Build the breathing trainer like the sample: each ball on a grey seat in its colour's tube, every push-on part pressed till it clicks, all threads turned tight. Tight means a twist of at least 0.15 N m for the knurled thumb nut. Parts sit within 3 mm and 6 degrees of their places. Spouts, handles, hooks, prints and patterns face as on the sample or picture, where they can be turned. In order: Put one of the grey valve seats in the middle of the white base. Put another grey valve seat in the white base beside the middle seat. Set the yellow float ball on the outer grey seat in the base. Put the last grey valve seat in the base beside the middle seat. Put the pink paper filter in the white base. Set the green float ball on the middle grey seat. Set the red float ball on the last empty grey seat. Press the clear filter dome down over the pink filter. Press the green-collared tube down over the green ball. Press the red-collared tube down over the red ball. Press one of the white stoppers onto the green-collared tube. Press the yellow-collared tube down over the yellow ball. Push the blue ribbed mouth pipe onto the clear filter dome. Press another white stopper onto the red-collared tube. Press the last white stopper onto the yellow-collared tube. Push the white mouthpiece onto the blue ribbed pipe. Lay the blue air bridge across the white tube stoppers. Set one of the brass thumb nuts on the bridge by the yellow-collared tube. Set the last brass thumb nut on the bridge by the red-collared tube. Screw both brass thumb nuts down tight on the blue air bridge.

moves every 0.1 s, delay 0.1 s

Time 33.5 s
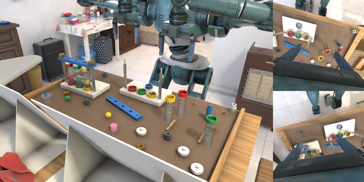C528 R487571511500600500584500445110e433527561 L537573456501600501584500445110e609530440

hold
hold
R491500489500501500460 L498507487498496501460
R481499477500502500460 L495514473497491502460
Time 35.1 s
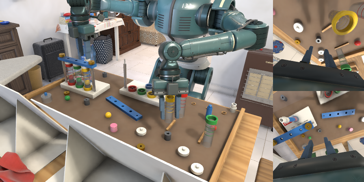C528 R447575459501600501574500432038e444531534 L528609402505595470599500514038e598545438

R495554494499504501500 L498519498497495500500
R499555498499504501500 L499506500499498500500
R500555500499503500500
R500552500500503500500
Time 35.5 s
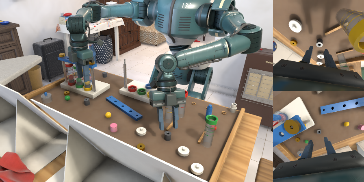C528 R445599457500600500570500428038e444541532 L528616400507594467598500521038e594549439

R500545500500503500500
R501534500499502500500
R500519500
R500506500500501500500
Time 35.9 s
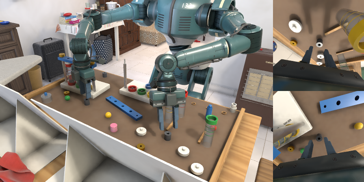C528 R445615457500600500567500426038e445551531 L527616400507594467598500521038e595549439

R500500500
hold
R500500500 L500502500
R501507500 L500511500
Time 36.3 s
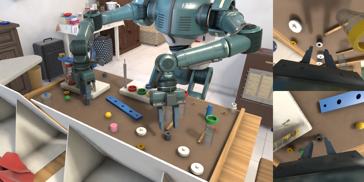C528 R445617457500600500566500425038e445552531 L527616400507594467598500521038e595549439

R502514499499500500500 L500520500500501500500
R501513499 L500518500
R500507499 L500509500
R500503500 L500503500
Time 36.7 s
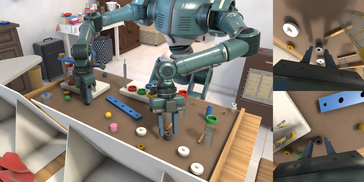C528 R446621457500600499566499425038e445554531 L528622400507594467598500520038e594551439

L500501500
hold
R500500500500500500463 L500500500500500500462
hold
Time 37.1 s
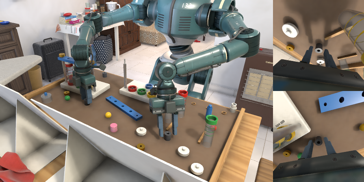C528 R446622457500600499566499425037e445554531 L528623401507594467598500520036e594552439

hold
hold
hold
hold
R500487500
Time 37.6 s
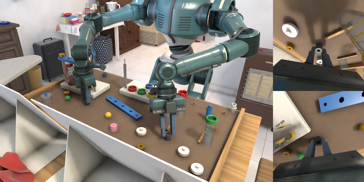C528 R446622457500600499566499425023e445554531 L528623400507594467598500520023e594552439

R500472500
R500460500
R502454500
R509452498
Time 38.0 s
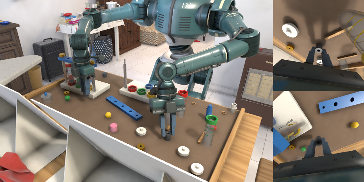C528 R446609457500600499567499425023e444549532 L528623400507594467598500520023e594552439

R519457497
R532472495e506484494
R543487493e510489488
R549500494
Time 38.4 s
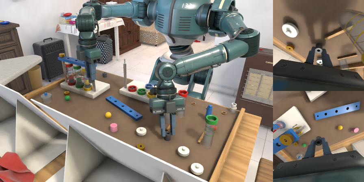C528 R456594455500600499567499425023e445540531 L528623401507594467598500520023e594552439

R551508496
R551512502
R550513509
R548512516
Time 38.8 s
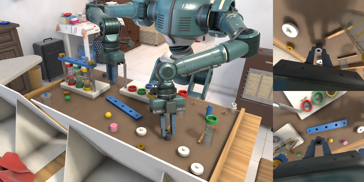C528 R478597455500600500567500425023e450540525 L528623400507594467598500520023e594552439

R545511521
R542512525
R539512526
R532513522
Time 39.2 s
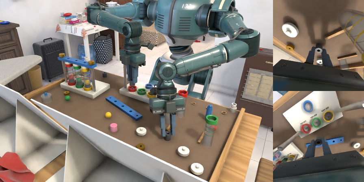C528 R498602465500600499567500425023e451542524 L528623400507594467598500520023e594552439

R524512516
R513508509
hold
hold
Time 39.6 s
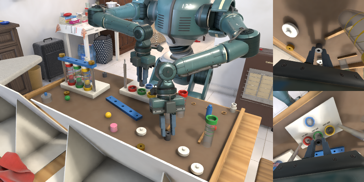C528 R506606471500600500567500425023e452545523 L528623400507594467598500520023e594552439

hold
R499506500
R498512500
R498514500
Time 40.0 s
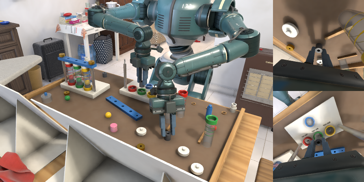C528 R506608471500600500567500425023e452545523 L528623400507594467598500520023e594552439

R499512500
R500511500
R500511500
R500510500
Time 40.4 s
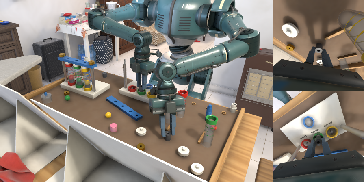C528 R506613471500600500566500425023e452548523 L528623400507594467598500520023e594552439

R500508500500500500510
R500504500500500500508
hold
hold
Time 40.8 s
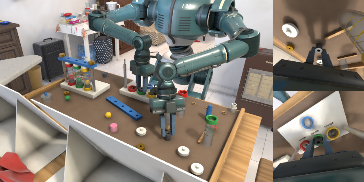C528 R506616471500600500566500425031e452550523 L528623400507594467598500520023e594552439

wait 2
R498491497500503499500
R495483494500508499500
R491484490501513499500
R488491487501516499500
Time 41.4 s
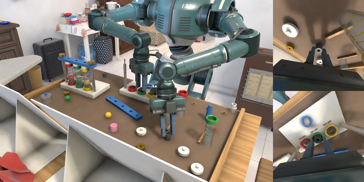C528 R505612470501600500562499422031e452548523 L528623400507594467598500520023e594552439

R487496485501517498500
R486498484501518498500 L500498500
R486500484501518498500 L500487501
R487501484501518498500 L500473501500499500500
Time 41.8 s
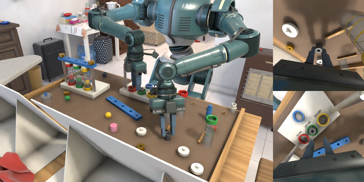C528 R499610464504600501540499408031e452548523 L528623400507594467598500520023e594552439

R487502484500518498500 L500460500501498500500
R486502484500518498507 L501453500501498500500
R486502485500518498500 L501449501500498500500
R487502485500517498500 L501448501500497499500
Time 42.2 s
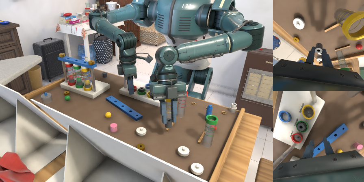C528 R494610457507600501517500401032e453549522 L528610401507594467598500521023e596545438

R486502484500517498500 L500447500500497499500
R486502484499518499500 L499447501500498500500
R487502484499518499500 L495449505500498500500
R487502484499518498500 L489452510500497500500
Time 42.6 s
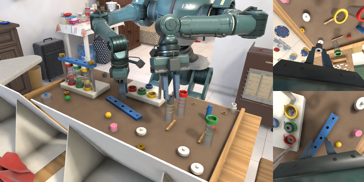C528 R487611449510599499487500401038e455550520 L528584401509594467597500525023e595535439

R486502484499518498500 L478462518500497500500
R486502484499517498500 L469474526500498500500
R486502484499517498500 L463487532500498500500
R486503484499518499500 L461496534500497500500
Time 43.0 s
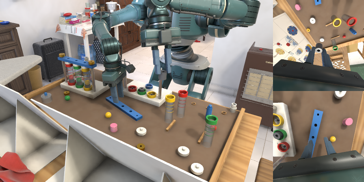C528 R482612442513599495461500408038e458551518 L519567408510594468596500529023e586526442

R487503484499518499500 L464500537500497500500
R487504484498518499500 L470501541500498500500e472493513
R488506485498518499500 L482501546500498500500e485485511
R489507487498516499500 L496501550500498500500e498479508
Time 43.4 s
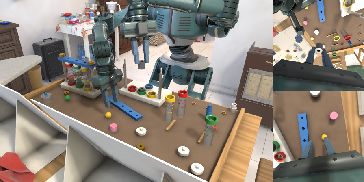C528 R476613435513599490437500422038e462552515 L503566424512594468594500533023e571524448

R493504492499510499500 L512502549500498500500e509476505
L522503547500497500500e516478502
R500500500 L527505545501497500500e516486499
L527511543501497500500e513495497
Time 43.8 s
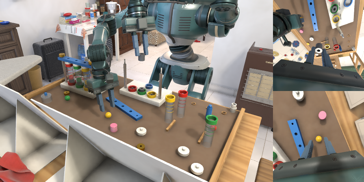C528 R472615432512598487425500433038e464553513 L506567446512594467593500536023e573514450

L523524536501497500500e507504496
L517536527501497499500
L510545516501497499500
L504550507500498500500
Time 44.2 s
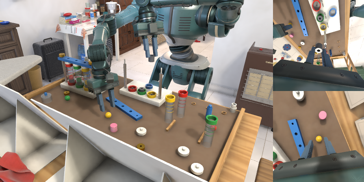C528 R472615432512598487426500433038e464554514 L516576462514594469592500540023e577515449

L501551502500498500500
L500549500500498500500
L500542499500498501500
L500532500500498501500
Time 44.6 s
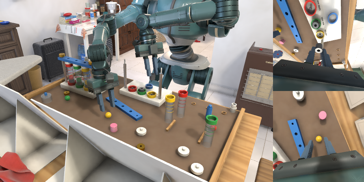C528 R472615432512598487426500433038e464554514 L517595464516594469590499543023e573526447

L500517500
L500505500
L500500500
hold
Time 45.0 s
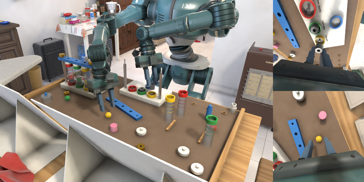C528 R472615432512598487426500433038e464554514 L517607464516594469589500545023e571531446

R500502500 L500501500
R501509500 L499506500
R501517499 L499512500
R500519499 L500513500
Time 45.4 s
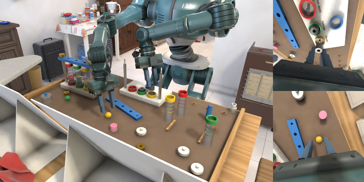C528 R472617432512598487426500433038e465554514 L517608464516594469589500545023e571532446

R499516500 L500511499
R499511500 L500511500
R500507500500500500481 L500512500
R501503500 L500510500
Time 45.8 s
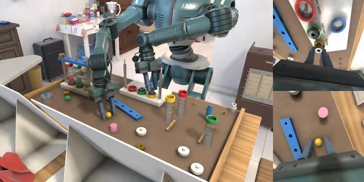C528 R472624431512598487426500433038e467558513 L517613464516594469589500545023e570535446

L500507500500500500510
L500503500500500500508
hold
hold
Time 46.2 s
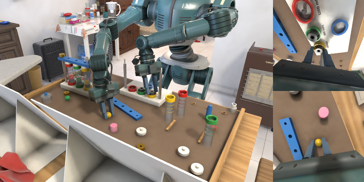C528 R473625431512598487426500433023e467558513 L517616464516594469589500545031e569536446

R500500500500500500495
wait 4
L500487500501502500500
L500473500502504501500
L500460500503508502500e515474498
L501453500505512502500
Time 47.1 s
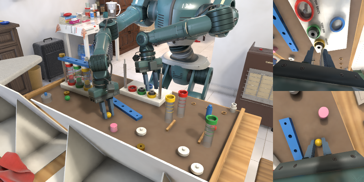C528 R473625431512598487426500433023e467558513 L517611464514594470591500542031e571533445

L500449500506513502500
R500500500 L501448500506513501500
L504449497505513501500
R500498501 L507454491505513501500
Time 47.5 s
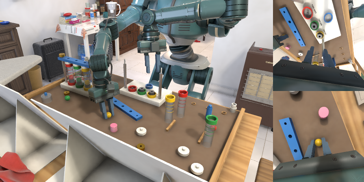C528 R473625431512598487426500433023e467558513 L517589463506597476597500525031e581522445

R504488503 L515470480506513501500
R511478507 L522487469506512500500
R523475515 L527504463506512500500
R534478524500500500500 L528515461505513500500
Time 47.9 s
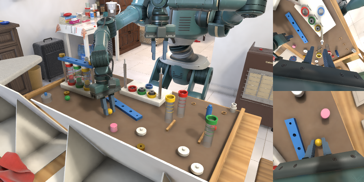C528 R475620433512598486426500433023e463556515 L523575455501599484600500506031e595520442

R540482529 L529521460505514499500e538518496
R543486531 L528522460506514499500
R545487531e492489506 L527522461506513499500
R545487530e495487504 L526522464505513498500
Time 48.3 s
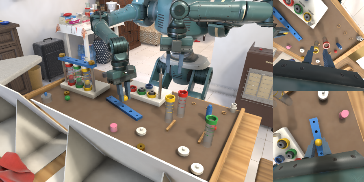C528 R491611445512598486426499433023e454551521 L536583438499600493599500485031e612528440

R544488530 L521520471504511499500
R541490529 L515517479503508499500
R536493525 L508510488501505499500
R528498519
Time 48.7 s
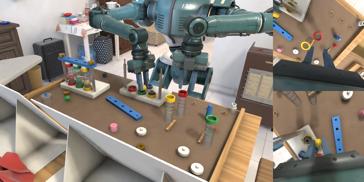C528 R510606458512598486426500433023e454546521 L545592425500600500595500470031e619535441

R515501511 L500500500500500500500
hold
hold
hold
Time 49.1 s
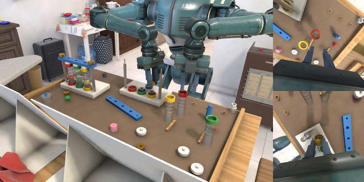C528 R517606464512598487426500433023e455546520 L546593424500600501595500468031e619535441

R500506500
R500512500
R500513500
R500511500
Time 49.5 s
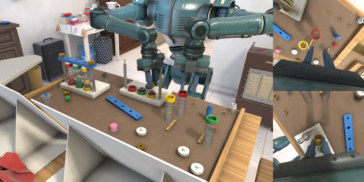C528 R517608464512598487426500433023e455547520 L546593424500600501595500468031e619535441

R500509500
R500507500500500500510
R500504500500500500509
hold
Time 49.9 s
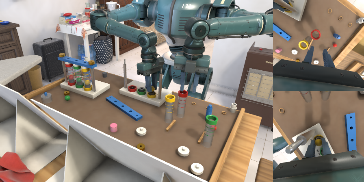C528 R517612464512598487426500433024e455549520 L546593424500600501595500468031e619535441

hold
hold
hold
R499486501501500501500 L488500498502492499509
R497473506502500502500 L476500496504485499500
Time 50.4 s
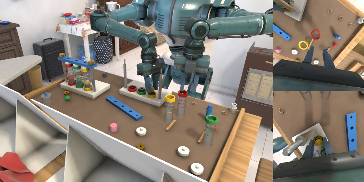C528 R517612464512598487426500433032e455549520 L546593424500600501595500470031e619535441

R489471519503500503500 L470501496505482499500
R482477534505500504500 L470500496505482500500
R478486543506500504500 L470500495505482500500
R475494547506500505507 L471500495506481500500
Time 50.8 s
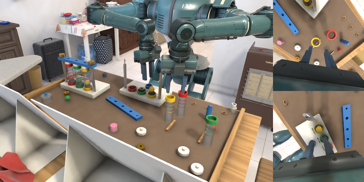C528 R512601474507599492426500433032e451542524 L533593422500600509600500496040e606535439

R473499548506500505500 L471501495505481501500e472500501
R472500549507500505500 L471500495505482501500
R470501547507500506500 L471500495505482501500
R467501544506500506500 L470501495505481502500
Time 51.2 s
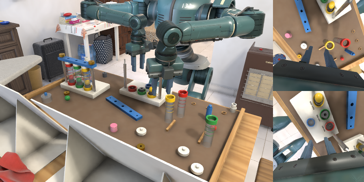C528 R500600495499600501426500433039e441539537 L520593420496599517597499525040e593536439

R462501541506500505500e482493541 L471501495504481502500
R458500538507500505500e483495544 L471500495504482503500
R456500534507500505500e486499544 L470500495504482503500
R454501531507500506500e488500544 L470500495505482503500
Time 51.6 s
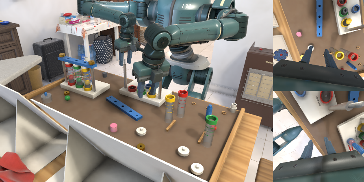C528 R483600512491599510426500433039e433537554 L507593418488597521586500551040e581538441

R453502529507500506500 L471501495504482503500
R454505528506500506500 L471501495504481504500
R458516525506500505500 L471503495503481504500
R466527521506500505500 L471505495503482504500
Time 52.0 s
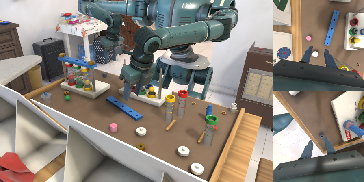C528 R463602524483597518426500433039e429538573 L494594415477595523568499573040e570540445

R479532513505500505500 L473509495503482505500
R491530505504500504500 L475514495503481505500
R498518501 L479519495502481505500
R500506500 L483524497502482505500
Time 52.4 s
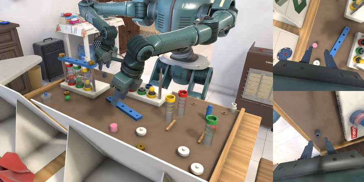C528 R455614529478594525426500433039e429544577 L484598414466592519548499588040e561544450

L490527497501482505500
L494528498501481505500
L497529499501481506500
L499527500501483505500
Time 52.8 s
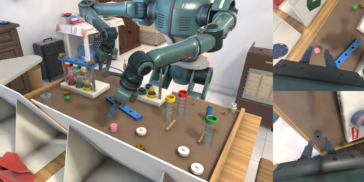C528 R455615529478594525426500433039e429544577 L478611413454589509518500598040e566550447

L500516500501490503500
L500505500
hold
hold
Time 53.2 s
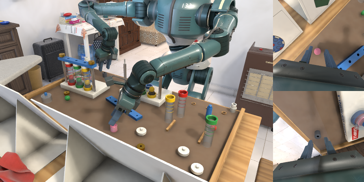C528 R455615529478594525426500433039e429544577 L478616413450587504506499600040e571554445

R500510500 L500510500499500500500
R500518501 L500519499
R500516501e500504497 L500517499
R500509500e500500497 L500508499
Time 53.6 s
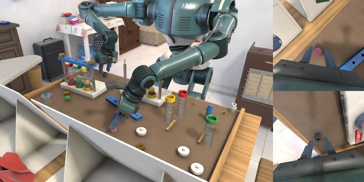C528 R455619529478594525426500433039e429546576 L478621413450587503506500600040e570556446

L500503500
hold
hold
R500500500500500500462 L500500500500500499480
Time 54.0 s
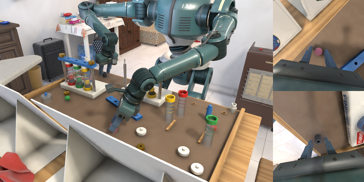C528 R455621529478594525426500433039e429546575 L478623412450587503506500600040e570558446

hold
L500500500500500500500
hold
hold
